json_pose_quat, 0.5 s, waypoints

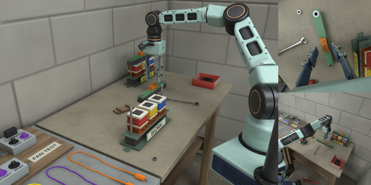R 621 -1 92, 1 -1 -100, 91 41 1, 48. Base. Camera -319 717 530, 76 -51 -40, -56 -83 0
{"arm": {"position": [0.621, -0.001, 0.092], "rotation": [0.006, 0.544, 0.839, -0.001], "gripper": 0.048}, "base": [0.000, 0.000, 0.000]}

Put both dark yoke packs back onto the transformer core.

{"arm": {"position": [0.622, -0.001, 0.026], "rotation": [0.007, 0.544, 0.839, 0.000], "gripper": 0.046}}
